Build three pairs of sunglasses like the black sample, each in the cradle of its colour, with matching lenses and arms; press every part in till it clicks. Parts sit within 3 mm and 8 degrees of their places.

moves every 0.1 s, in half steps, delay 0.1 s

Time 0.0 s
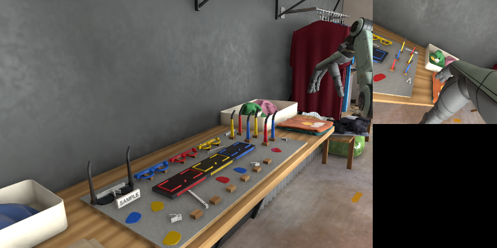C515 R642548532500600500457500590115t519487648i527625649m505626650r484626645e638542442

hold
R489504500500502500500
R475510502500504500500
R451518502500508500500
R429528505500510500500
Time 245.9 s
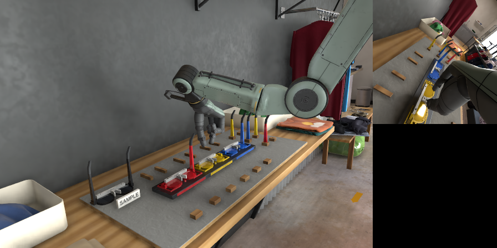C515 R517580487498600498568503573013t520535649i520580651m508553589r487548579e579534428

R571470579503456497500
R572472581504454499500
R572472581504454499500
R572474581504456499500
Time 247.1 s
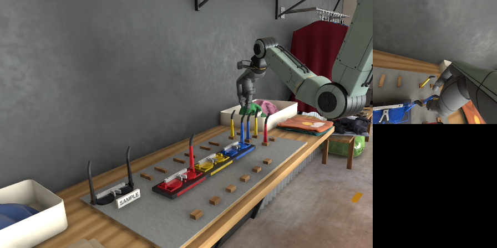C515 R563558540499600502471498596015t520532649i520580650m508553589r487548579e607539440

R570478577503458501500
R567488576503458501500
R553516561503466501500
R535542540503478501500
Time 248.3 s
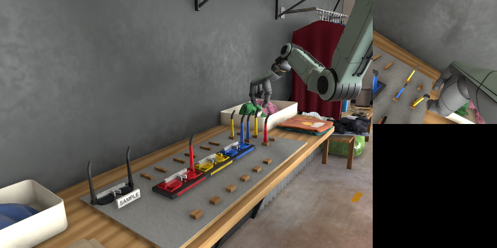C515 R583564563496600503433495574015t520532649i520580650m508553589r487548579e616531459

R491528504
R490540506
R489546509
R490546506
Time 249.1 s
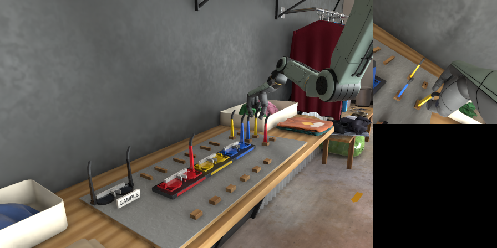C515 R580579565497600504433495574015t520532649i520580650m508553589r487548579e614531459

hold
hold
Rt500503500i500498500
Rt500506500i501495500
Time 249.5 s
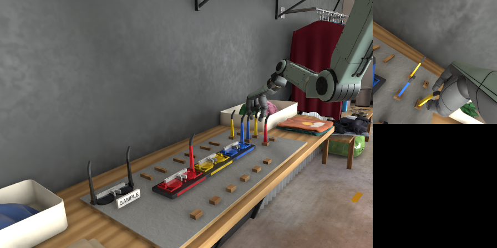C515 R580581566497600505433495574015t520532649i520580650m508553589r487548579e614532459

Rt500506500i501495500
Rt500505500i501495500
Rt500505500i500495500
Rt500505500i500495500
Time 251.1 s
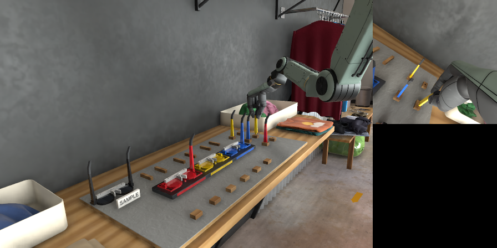C515 R580577565497600505433494574000t519545648i522568650m508553580r487549571e614532459

R500476500m500500497r500501497
R500484500
R500494500m500501497r500501498
hold
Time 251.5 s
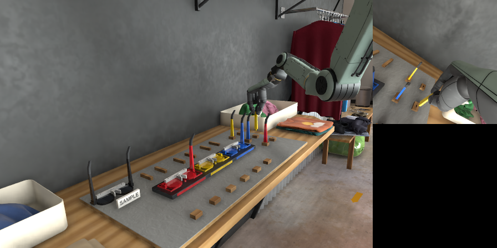C515 R580573565497600505433494574000t519545648i522568650m508553577r487550568e614531459

hold
R499484496
R497468488
R496460458
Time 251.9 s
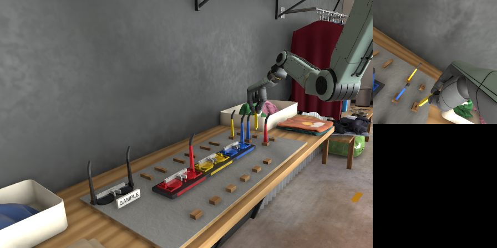C515 R580571565497600505433494574000t519545648i522568650m508554575r487551567e614531459

R492462426
R487474398
R482490382
R473500379
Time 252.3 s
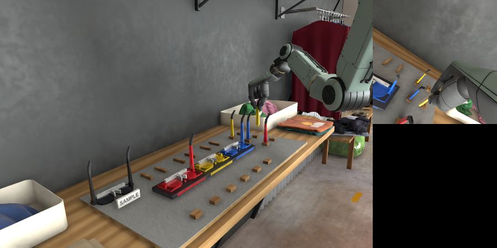C515 R578564547497600505433494574000t519545648i522568650m508554575r487551567e614537448

R461502382
R446502388496498501500
R431502398
R414502414
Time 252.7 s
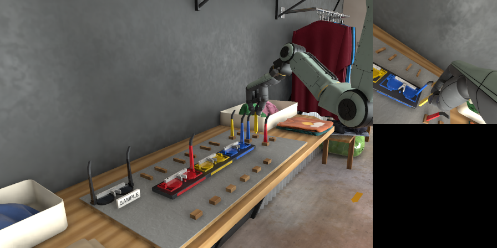C515 R568564522497600505433494574000t519545648i522568650m508554575r487551567e615543427

R400500428
R391502443
R389504454
R396514462t503518494r500501500
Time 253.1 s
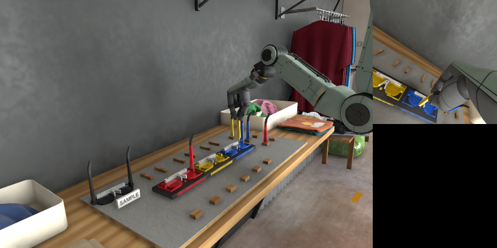C515 R546565507497600505432495574000t519545648i522568650m508554575r487551567e614544419

R412526469
R444534479
R477532492
R495520498500500504500
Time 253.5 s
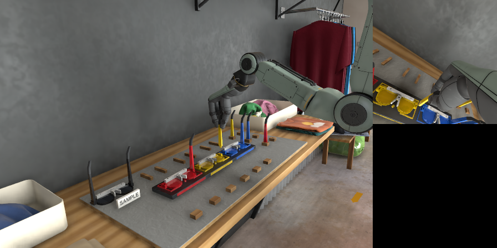C515 R530570501497600504432495573000t520545648i522568650m508554575r487552567e610543420

hold
hold
hold
R501512502
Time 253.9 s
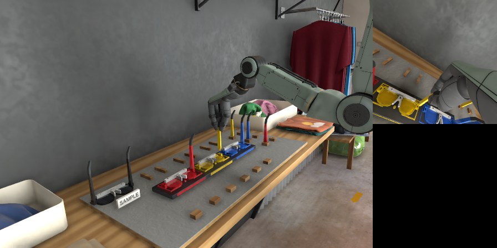C515 R529572501495600504432494574000t520545648i522568650m508554575r487552567e611543419

R503522503502500499500
R503520503
R501510502
R500508500
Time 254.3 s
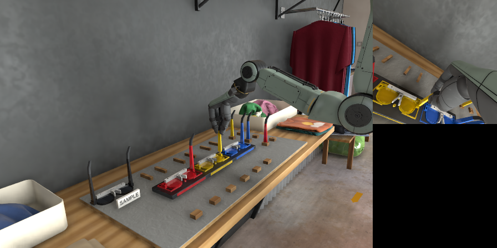C515 R530576502496600505432494573000t520545648i522568650m508554575r487552567e611543418

R500508500
hold
hold
hold
R500504500t505527489i505473488m500500501r500500501
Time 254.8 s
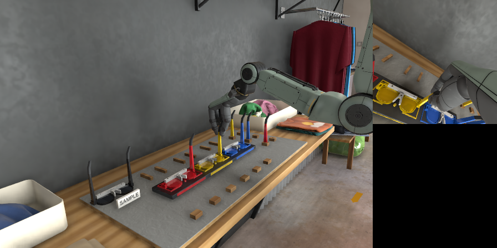C515 R530577502496600505432494573000t520545648i522568650m508554575r487552567e612544418

R500508500t506534484i507466483
R499512498t506535483i507466482
R501512497t506535483i507465482r500500499
R502516499
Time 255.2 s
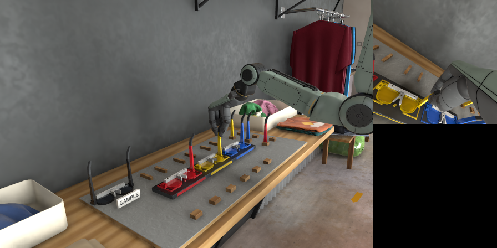C515 R530578502495600505432493573000t520546648i522568650m508554576r487552568e612544418

R502518499
hold
hold
hold
R499510498
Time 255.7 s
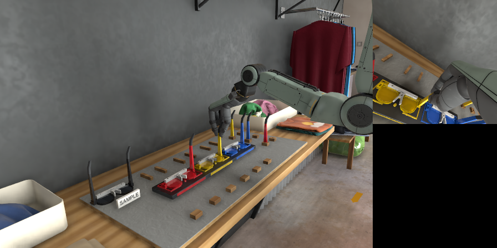C515 R530578502495600506433492573000t520546648i522568650m508554576r487552567e612544418

R499504498t504526489i505473488
R500504500t501509497i501490497
Rt500499500i499500500
Ri500501500
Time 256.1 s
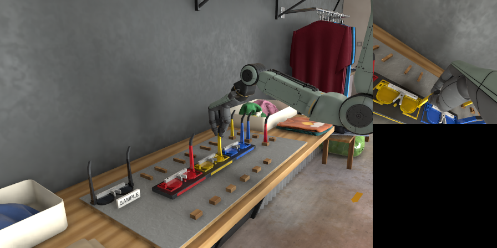C515 R529578502495600505432493573000t520545648i522569650m508554576r487552567e612544418

hold
Rt500500499i500500499
Rt500498500i499502500
Rt500492500i499507500m500499503r500499504
Rt500487500i498512499m500500505r500498506
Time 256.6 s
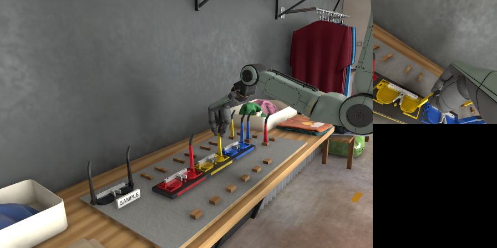C515 R530578502496600505432493573001t520543648i521571650m508554576r487552567e612544418

Rt500491501i499508500m500499508r500499506
Ri500503500m500500505r500499507
Rm500498506r500499506
R500496500t500499500i500501500m500499505r500499505
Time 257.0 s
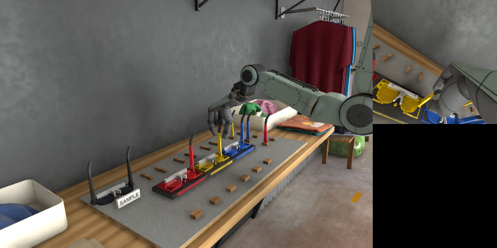C515 R530578502496600505432494573016t519532649i520581650m508553584r487550575e612544418

R502482499t500495500i499504500
R503468497i499505500m499501502
R508454493
R511446489
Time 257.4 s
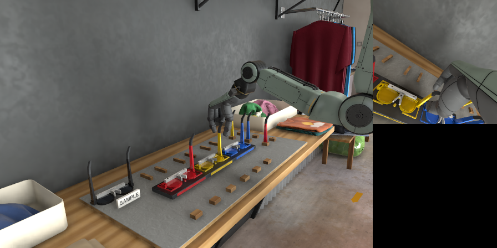C515 R530575501496600505432493573021t519528649i520584650m508552589r487549579e612544418

R513446488
R514450492
R523460510
R535474533t500504500i500498500
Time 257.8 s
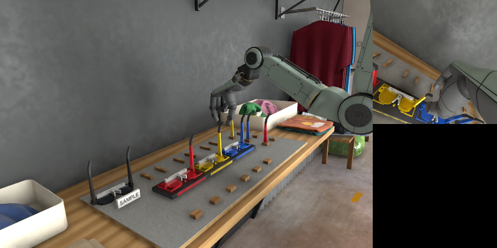C515 R533563499495600505433493573023t519527649i520586650m508553589r487549579e611543419

R551488563t500506500i500495500
R566496588499500498500
R574498602t500504499
R578500607t501514496i502487497m500500498r500500498
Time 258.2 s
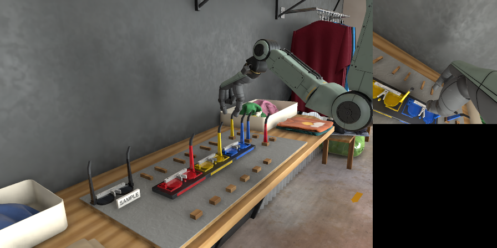C515 R543559512496600505432494573017t520532649i520582650m508553589r487549579e610543425

R579500606499502498500t500501500i500498500m500500501r500499500
R579500604t500507498i501492498m500500499r500500499
R572506598t499493502i499505502m500500501r500500501
R563514587i499504501m500500501r500500501
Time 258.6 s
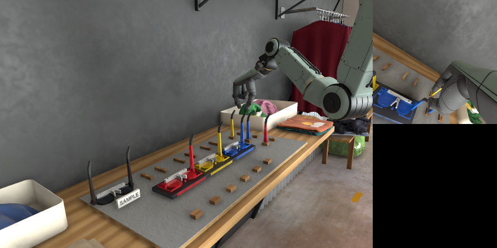C515 R561559535496600504433495574007t520538648i521576649m508553589r487548579e610539439

R543522558
R523524530502500499500
R507516508
hold
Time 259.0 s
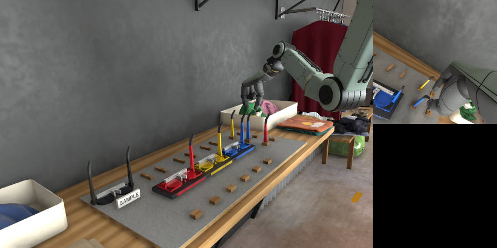C515 R571564549496600503432495574014t519533649i520579650m508553590r487548580e612536448

hold
hold
R495516504
R490530506
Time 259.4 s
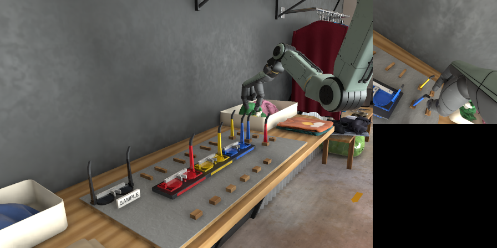C515 R571564549497600504433495574014t519533649i520579650m508553590r487548580e612537448

R488540507
R488546507
R490546506
R491542506
